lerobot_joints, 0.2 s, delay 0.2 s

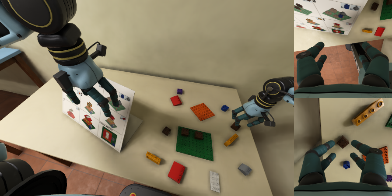R joints 98 56 -114 83 -83 73 106, 525 -350 67, 0 0 -100, -16 99 0, 38, tips 18 -27 131, 19 27 131, -19 27 131, -19 -27 131. L joints 120 66 -82 132 123 -106 152, 302 209 311, 0 0 -100, -17 -99 0, 89, tips 19 53 131, 19 -52 131, -19 -52 131, -19 52 131. Torso joints 611. Base. Head 14 49. Camera 129 19 568, 64 16 -75, 24 -97 0
{"right_j1.pos": 98.3, "right_j2.pos": 55.6, "right_j3.pos": -114.3, "right_j4.pos": 82.6, "right_j5.pos": -82.9, "right_j6.pos": 73.4, "right_j7.pos": 106.0, "right_grip.pos": 34, "right_thumb_x.pos": 18.3, "right_thumb_y.pos": -26.6, "right_thumb_z.pos": 131.0, "right_index_x.pos": 18.6, "right_index_y.pos": 27.2, "right_index_z.pos": 131.0, "right_middle_x.pos": -18.6, "right_middle_y.pos": 26.9, "right_middle_z.pos": 131.2, "right_ring_x.pos": -18.6, "right_ring_y.pos": -27.0, "right_ring_z.pos": 130.8, "left_j1.pos": 119.9, "left_j2.pos": 66.1, "left_j3.pos": -82.3, "left_j4.pos": 132.1, "left_j5.pos": 123.4, "left_j6.pos": -106.4, "left_j7.pos": 152.3, "left_grip.pos": 80, "left_thumb_x.pos": 18.6, "left_thumb_y.pos": 52.8, "left_thumb_z.pos": 131.1, "left_index_x.pos": 18.6, "left_index_y.pos": -52.4, "left_index_z.pos": 131.2, "left_middle_x.pos": -18.6, "left_middle_y.pos": -52.4, "left_middle_z.pos": 131.2, "left_ring_x.pos": -18.6, "left_ring_y.pos": 52.4, "left_ring_z.pos": 131.2, "t1.pos": 610.6, "forward.pos": 0.0, "left.pos": 0.0, "turn_left.pos": 0.0, "pan.pos": 13.9, "tilt.pos": 48.5}

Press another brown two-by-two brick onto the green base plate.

{"right_j1.pos": 93.9, "right_j2.pos": 53.7, "right_j3.pos": -114.9, "right_j4.pos": 79.8, "right_j5.pos": -83.6, "right_j6.pos": 69.0, "right_j7.pos": 105.3, "right_grip.pos": 21, "right_thumb_x.pos": 18.3, "right_thumb_y.pos": -18.2, "right_thumb_z.pos": 131.0, "right_index_x.pos": 18.6, "right_index_y.pos": 19.3, "right_index_z.pos": 131.0, "right_middle_x.pos": -18.6, "right_middle_y.pos": 19.0, "right_middle_z.pos": 131.2, "right_ring_x.pos": -18.6, "right_ring_y.pos": -20.6, "right_ring_z.pos": 130.7, "left_j1.pos": 119.9, "left_j2.pos": 66.1, "left_j3.pos": -82.3, "left_j4.pos": 132.2, "left_j5.pos": 123.4, "left_j6.pos": -106.4, "left_j7.pos": 152.3, "left_grip.pos": 80, "left_thumb_x.pos": 18.6, "left_thumb_y.pos": 52.5, "left_thumb_z.pos": 131.1, "left_index_x.pos": 18.6, "left_index_y.pos": -52.9, "left_index_z.pos": 131.3, "left_middle_x.pos": -18.6, "left_middle_y.pos": -52.9, "left_middle_z.pos": 131.3, "left_ring_x.pos": -18.6, "left_ring_y.pos": 52.9, "left_ring_z.pos": 131.3, "t1.pos": 610.6, "forward.pos": -0.1, "left.pos": 0.0, "turn_left.pos": 0.0, "pan.pos": 13.9, "tilt.pos": 48.5}
